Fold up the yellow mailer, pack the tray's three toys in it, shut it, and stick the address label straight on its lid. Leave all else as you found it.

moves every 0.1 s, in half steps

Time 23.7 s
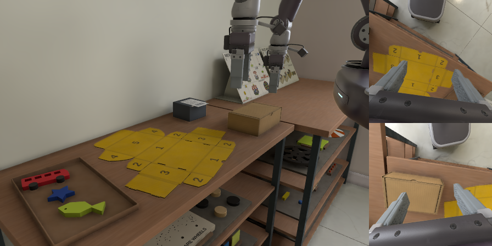C520 R585558513501600500464500407094e610438495 L536536437499600500464500407094e579435406

R502498499 L502498499
B501503498
B504510491
B508521483
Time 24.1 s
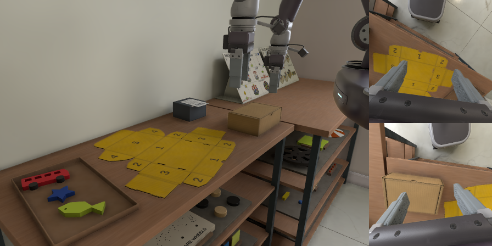C520 R585558512500600500462500407094e609438494 L535536437499600500462500407094e578435406

B512532474
B516541467
B520548460
B523554455
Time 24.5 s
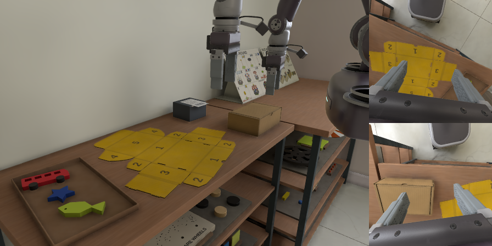C520 R580558502500600500453500412094e604438484 L522536433500600500453500412094e564435398

B525559451
B526562449
B526562448
B526560449
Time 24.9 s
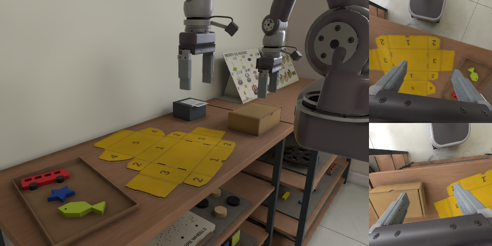C520 R572558491501600500440500420094e593438469 L504536430500600500440500420094e541435391

B525558451
B523554455
B519548461
B516540467
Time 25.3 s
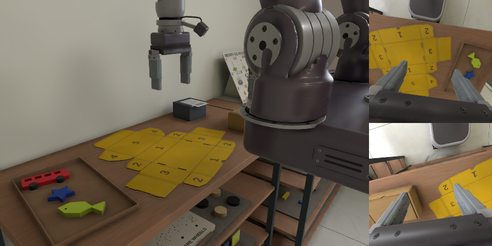C520 R564558483501600500431500428094e581438457 L490536431500600500431500427094e519435386

B512531475
B508520483
B504510492
hold
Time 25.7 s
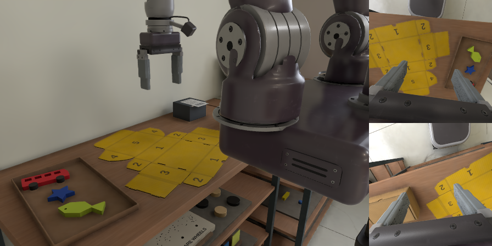C520 R561558479501600500427501432094e576438452 L483536431500600501427500431094e510435385

hold
hold
hold
L498500497
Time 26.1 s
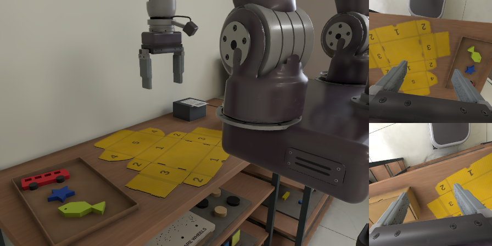C520 R561558479501600500427500432094e576438453 L484536432500600500427500431094e510435385

hold
hold
hold
R474514529498492501497 L496530488502492499497
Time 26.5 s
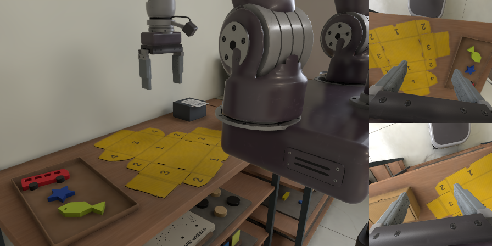C520 R561558480500600500428500431094e576438452 L484536431500600501428500431094e510435385

R445528557498484501500 L490562475502484499494
R432536570500480503500 L484576474502482499500
R431536572500480503495 L484574474502482499500
R433534568500480503500 L488574469502480499500
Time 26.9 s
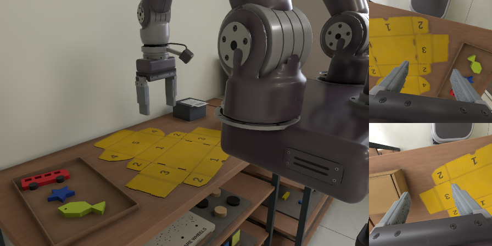C520 R546566495500600497438498421086e567448464 L481553426501600502438502422088e504440390

R434532566500480503497 L491572470503480498495
R434534569499480506500 L489572471504480499500
R432534570499482506497 L487574472503482500497
R432534570500482503500 L487574472502482499500
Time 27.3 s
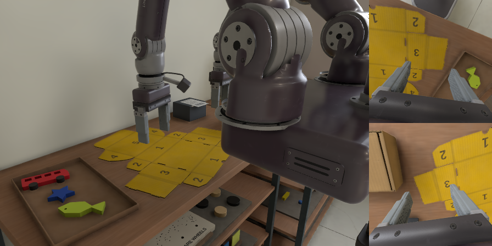C520 R532573510498600495449495414080e559462473 L478569420502600504450504414080e496448395

R438532564500482503500 L489568474502482499500
R462520540501488504500 L493540480
R488506514 L499512491501496502500
hold
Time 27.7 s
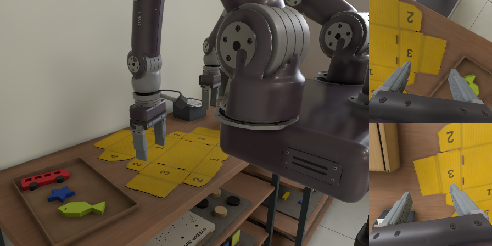C520 R525577517497600495456494410080e555472478 L477577417502600504456505410080e491455397

hold
hold
hold
R500530500502500499500 L497530500
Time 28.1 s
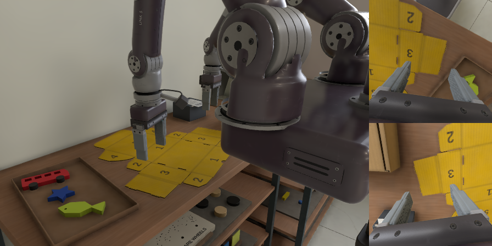C520 R525577518497600495456495410080e555472478 L476577418502600505456505410080e491455397

R502562499502498499500 L494560499
R501578502 L493574497
R502576503 L493572497
R503576500502500499500 L495570496
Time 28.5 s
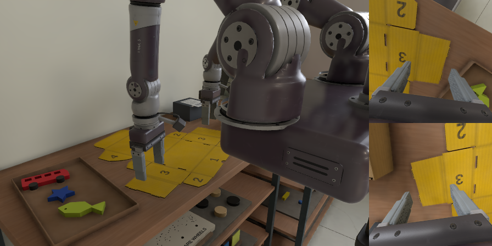C520 R526594518498600495457495410080e553484482 L475593418502600504456505410080e486467402

R503572498 L495568496
R503556498 L499554498
R500534497 L500534500
R500514497 L503514500
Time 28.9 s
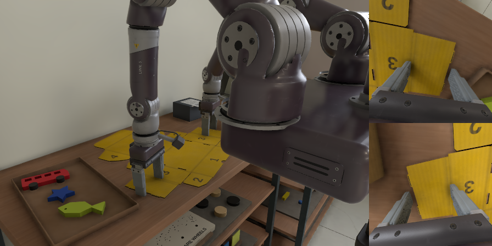C520 R526603518499600497456496410080e551493483 L474603418502600505456505410080e484479404

hold
L502504499500500497500
hold
hold
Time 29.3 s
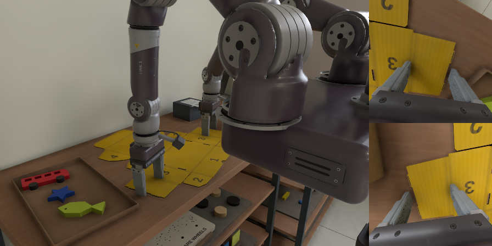C520 R526603518499600497456497410080e551493483 L474603418502600504456505410080e484479404

R495506486 L507502510
R491504477 L511502519500498497500
R490502480 L510500517
R495500486 L505496511
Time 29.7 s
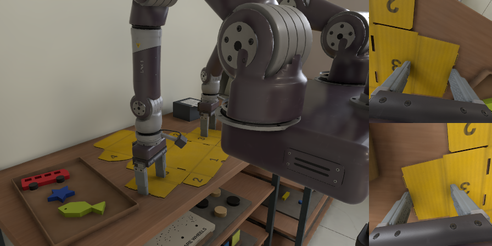C520 R524603516499600497456497410081e550493482 L476603419502600503457504410082e484478406

R497496492 L501492509
R499490491 L501486509
R497482490 L500478510
R498476487 L501474509
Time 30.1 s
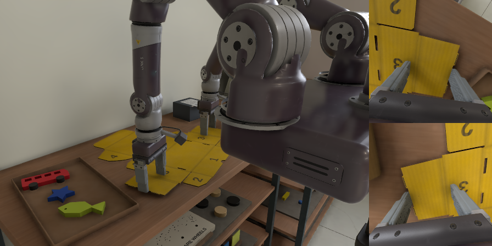C520 R524601516499600497456497410082e550491482 L476601420502600503457504410082e485477406

R497470485494500502500 L503468510504500499500
R494466482492500503500 L504462517506500498500
R492462479491500504500 L506458523508500497500
R490460473489498505497 L509456526511500495497
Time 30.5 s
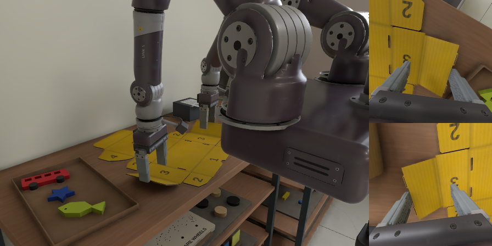C520 R523594514497600494457494410081e551485480 L477593422503600506457507410082e487471404

R486460463487498507500 L512456533513502493500
R484462457486500505482 L516460540513502493482
R483472456485500506500 L516466543514500492500
R480486455483500507481 L517480544516500491481
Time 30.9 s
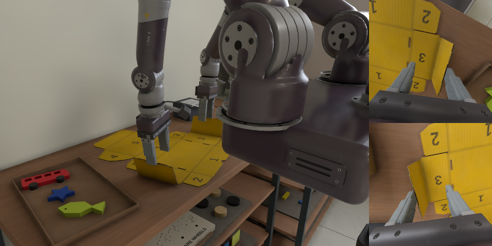C520 R520586507493599487457485411048e551478478 L480585429507599514458515411048e491465401

R480496455483500507500 L518490546517500493500
R479506453483500507484 L520502545515502494484
R482518454485500506500 L520516542515502494500
R483530458486500508500 L520528538514500492500
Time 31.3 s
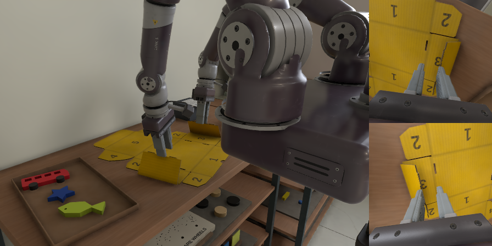C520 R516588498489597477458474413028e549479477 L484587438511596524458526413028e495468400

R486546463486500508500 L518544529514500492500
R490554473485500506500 L514554520514500492500
R496538488 L505538507
R505512504 L496512491502500499503
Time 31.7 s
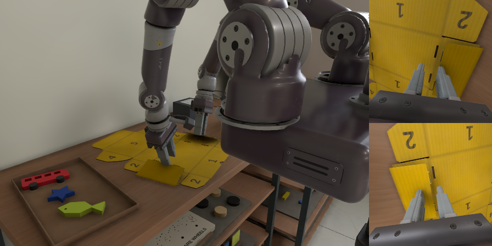C520 R514597494486594469459466415028e548488478 L486596442515594530459534415029e495479400

R511480519506500498500 L491482474495500503500
R518462532514500495500 L486464463487500507500
R520466538525500490500 L481468460478500511500
R521482539531500485486 L479484456469500515483
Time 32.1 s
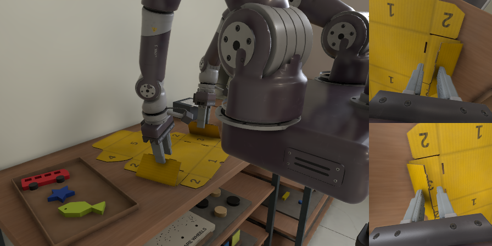C520 R518591501491598481457479412028e549482478 L482590434510598519458521412031e493472400

R520496542530500484500 L479496456469500515500
R521504544528500485500 L479504456472500515500
R517504534525498487486 L484506464475500513486
R508500514520498490500 L496502483483500510500
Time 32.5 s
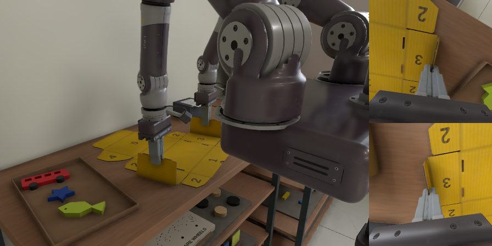C520 R521592510501600500457501410002e548480476 L478590426500600499457499410003e490467409

R503486490519502492500e493498490 L497492500484504509500e511500526
R500460466520510490500 L486468515481512511500
R498446452522514489500 L479450522482516513500
R496454446516514491500 L483454524485516510500
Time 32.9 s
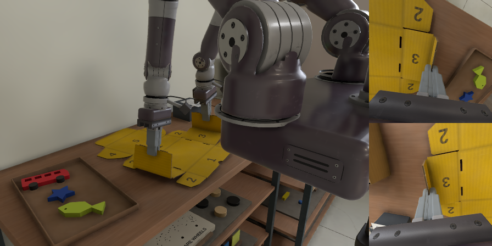C520 R521585505509598515451517415002e545473467 L476585429492599486451484414002e494464413

R494466447508514494500 L486464525490516507500
R494470450508514494500 L486472525492516506500
R497476451505516494500 L479476525495520506500
R503488446500522497500 L464486516500526503500
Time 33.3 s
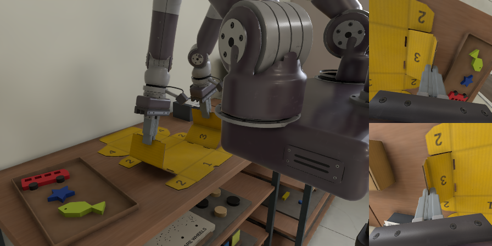C520 R521579494517596521440527425002e543467458 L471578433485597479440474424002e497463415

R516508457493524505500 L451506503508526497500
R528532480485520513500 L442530487516522488500
R533542498476512522528 L448540478522514479528
R526532509473504527500 L464530481526506474500
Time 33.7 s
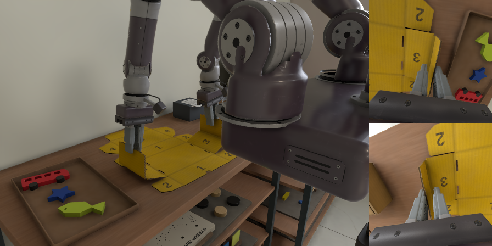C520 R526585491509599507428511431029e545468461 L460584430493599492428489432029e487466410

R530514501477500523521 L493514473523500477521
R548502468487500512500 L531502451512498486500
R565498436493500505518 L559498431504500492518
R571498424496500501500 L571496424501500494500
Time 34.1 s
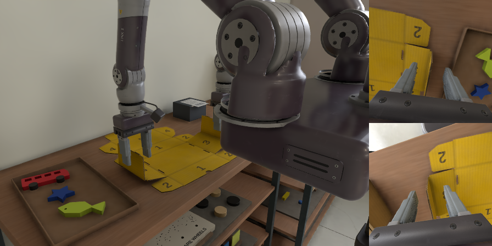C520 R537586482500600498428498431055e552465465 L468585420503600500427503431055e482463404

R554508427494500499514 L570506443500500493515
R514528431492500499500 L569528483498500494500
R485552444e457544499 L557552511498500494500
R480574465494500499500 L537574518
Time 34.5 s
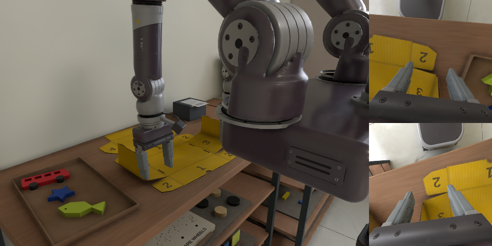C520 R539594469501600493428496431069e550467463 L481593417507600500428505431070e485466406

R486576480 L519576513
R491554491 L510554507
R497528495 L507528503
R500510497
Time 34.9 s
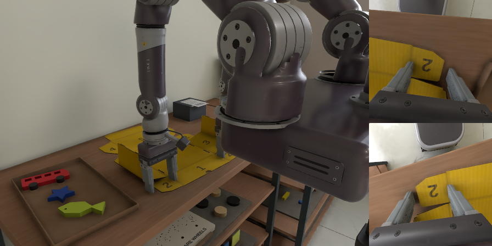C520 R537603468501600493427496431070e545478463 L482603418507600500428505431071e486478410

hold
L502504499
hold
R497506495 L508504504
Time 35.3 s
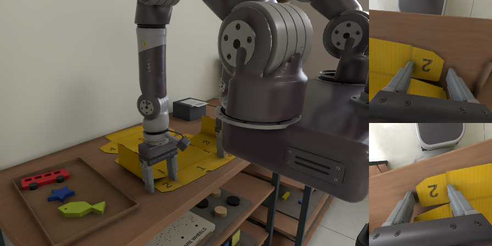C520 R537603468501600494428496431070e545478463 L482603419506600500427504431071e486478410

R489502488 L518502512
R485500486496498501500 L522502517499498496500
R489498491498498501500 L515500511
R493496497 L507496507
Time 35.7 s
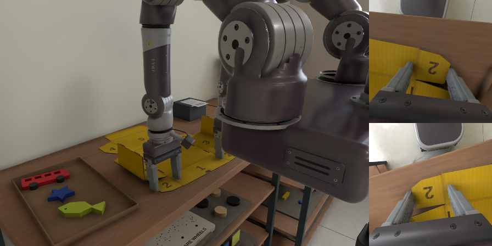C520 R536603466501600493428496431071e544478462 L485603420507600499428504430071e488478412

R496490501 L503492505
R496484498 L503484505
R495480496 L503480505
R494476495 L505476504503500498500
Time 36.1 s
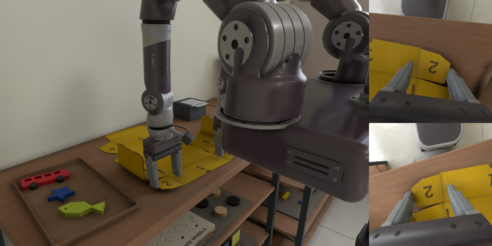C520 R535600466501600493428496431071e544476461 L485600421507600499428505430072e488475412

R491470494497500502500 L506472508
R489466491495500503500 L508466511504500495500
R485462489493500507500 L513460515505500494500
R481460484491498509497 L518460519509500491497
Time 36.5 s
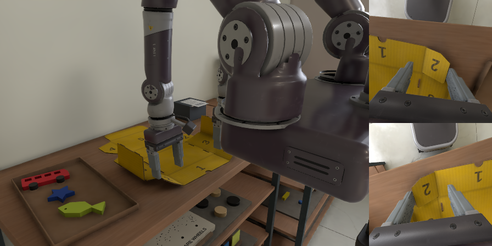C520 R533593464498600490428492431070e546470459 L487593423510600502429508430071e490469409

R475460479491498509497 L523460523509502491500
R471466474490500510485 L526466526509502489484
R471474474490500510500 L527474527509500489500
R469486470488500511482 L529486531511500487482
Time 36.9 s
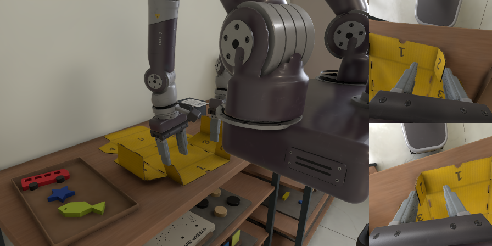C520 R528587459492599485429484432040e549465455 L492586427516598508430517431040e494464406

R467496472488500511500 L530496532511500487500
R466508470489500513494 L533508533511500487494e507516510
R466520466489500513500 L536522533511500487500
R469534470488500511500 L534536530512500489500
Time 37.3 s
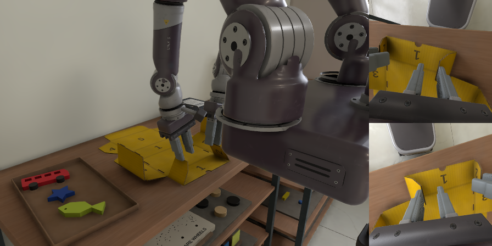C520 R522588453485597479430474433030e549468452 L499588434523596514431526432030e496467408

R475548476488500511500 L525550521511500487500
R487544485491500509500 L514544512510500490500
R500524497495500506500 L503524500
R514500510501500502500 L492498489500500500500
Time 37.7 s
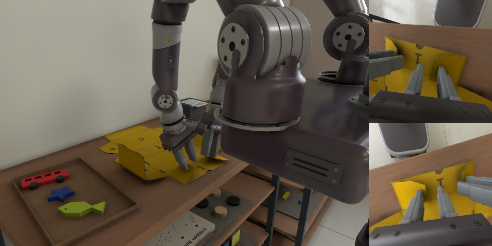C520 R519597451480594472432466435030e548477453 L501596437528594520433534434030e496476408

R524476520508500494500 L480474480493500507500
R533464526512500486500 L471464469488500514500
R542468531519500479500 L465466458481500521500
R544470537524500475500 L461478452477502526510
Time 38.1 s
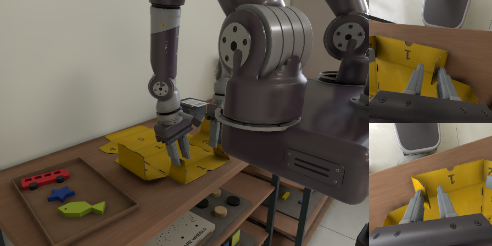C520 R526590457490598483429481432030e549469454 L495590429517598509430519431030e495468408

R533458543525498477500 L460494450478502528500
R503458539522498482500 L476506449480502520506
R453478524514500492500 L509514447479500505500
R418498509508500497516 L529516455482500498482
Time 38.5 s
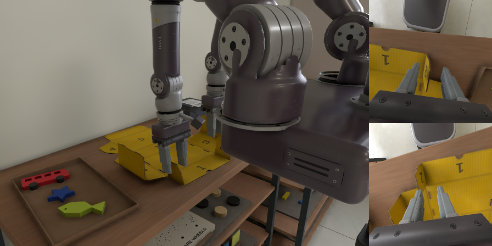C520 R522584464500600496428497431030e543461453 L493592419508599494428502430046e493466413

R407504505 L524508478
R414516503503500500533 L516502498497500500476
R424540497504500502500 L512500506
R438564493504500502511 L510500507500500500489
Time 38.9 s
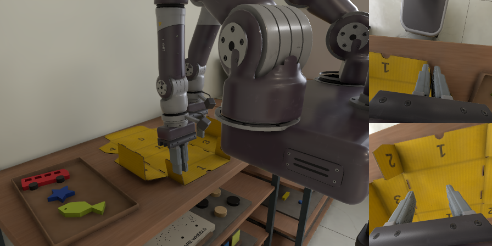C520 R505590464501600498428500430076e534470450 L496592418509599491428500430003e495467416

R453578489
R469574490503500500500
R487554495
R498530497
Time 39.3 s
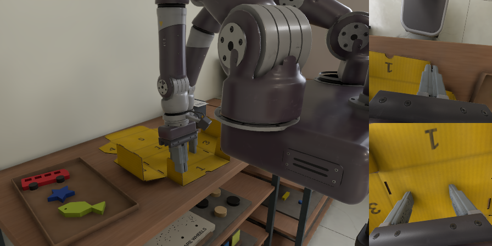C520 R499603463501600500428501430075e527484449 L496592419509599491428500431002e496467416

R503512498
hold
hold
R503518498 L493490507500500500506
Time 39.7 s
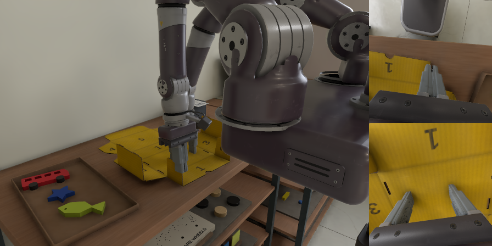C520 R499603463501600500428501430075e527485449 L496592419509599491428500431002e496467416

R503522498 L480482517
L469476532504500502500
L461482542506500505506
L454494550509500509500
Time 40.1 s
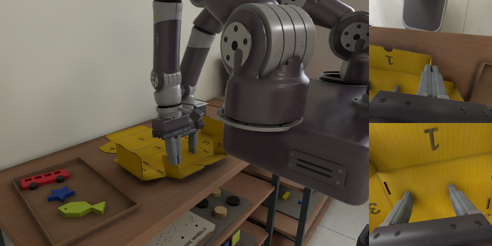C520 R499603463500600500428500431075e527485449 L490588424509599491427500431003e494465415

L451508555511500509500
L451518555511498509500
L452524554513498511500
L456524549511498509500
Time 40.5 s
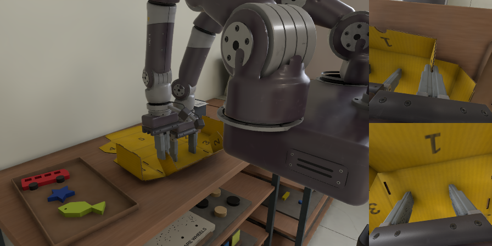C520 R498603463500600501428500431075e527485449 L481589433504600496427500432003e492467415

L461530542510498510500
L468538538507498507500
L474540529
L484536516
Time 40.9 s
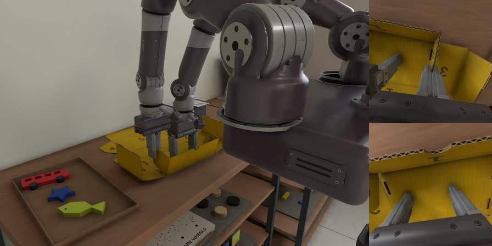C520 R498603463500600500428500431075e527485449 L474593441501600499427500431003e489472417

L493526505502498503527
L499516498
R504520499 L489504508503500500523
R503502500 L463490538504500499500
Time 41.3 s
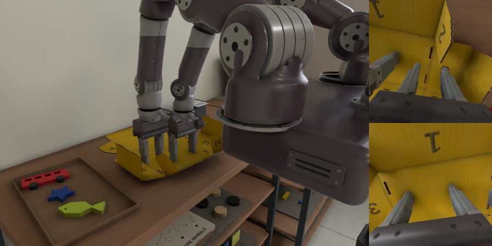C520 R498603463500600500428500431075e527485449 L473595441501600500428500431043e488475418

R503482510 L438488564505500497524
R506468547498498501500 L419492563505500497500
R515464583498500504496 L411498544505500497500
R522470600496500505500 L423524520503500498503
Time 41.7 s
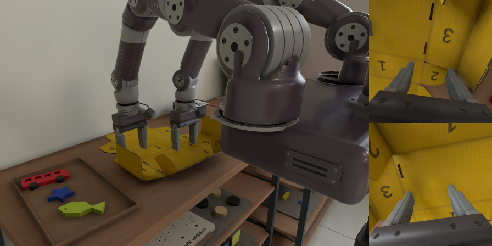C520 R500598473500600499428499431072e531481455 L457594453504600502428504431067e482483417

R520474604498500504500 L444548503
R516482604498500504500 L470550496503498500500
R510494603 L493534497
R510522583498500501500 L503516498501500502500
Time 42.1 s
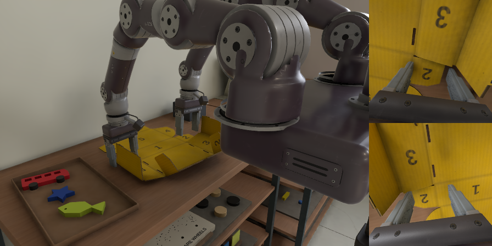C520 R503595498497600496428495431072e538484468 L449603454504600504428506431071e477494416

R509548557500500500497
R505550528501502502500
R500536507
R498518497
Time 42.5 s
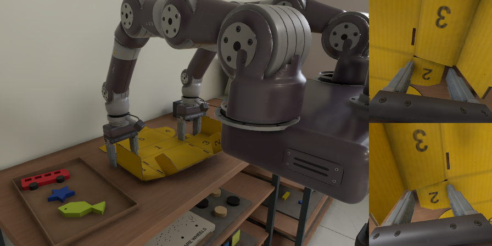C520 R504603503496600496427495431069e539494473 L449603454503600503428505431071e477494416

hold
hold
hold
hold
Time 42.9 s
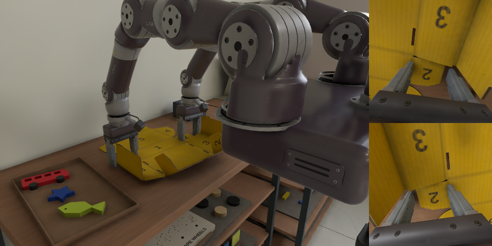C520 R504603503497600497427496431069e538495473 L449603454503600504428505431071e477494416

R489506488 L511506509
R482504481 L518506519500502497500
R486502483 L517504517
R493500490 L511502509
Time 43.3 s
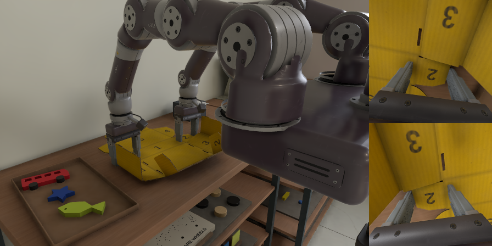C520 R502603501497600497427496431070e537495471 L450603455503600502428504431072e478495417

R495496493 L510496507
R495490493 L509492506
R494482492 L509484506
R493478487 L511478505
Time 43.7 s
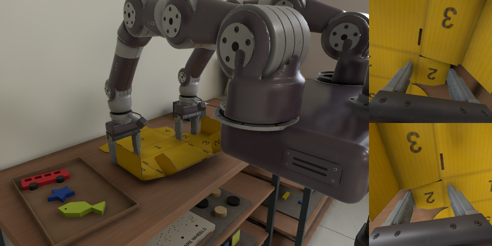C520 R502601502497600497427496431071e538493471 L450601456503600503427504431072e478494417

R491472487497500502500 L512472506
R490470485495500503500 L514468510504500495500
R486466483495500506500 L517464513507500493500
R480464480491500509500 L522462517509500491496
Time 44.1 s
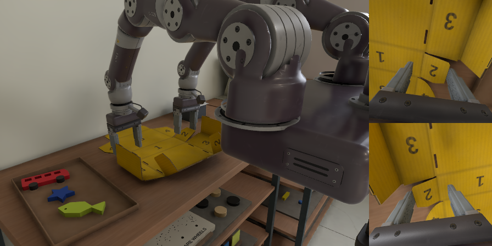C520 R501595500496600496427494432070e538488470 L452595457505600504427506432072e479488417

R476462473490500510500 L528464522510500490500
R472466471491500511483 L531468527509502489484
R471474469491498511500 L533474526509502489500
R471486469488498511474 L534486527511500487483
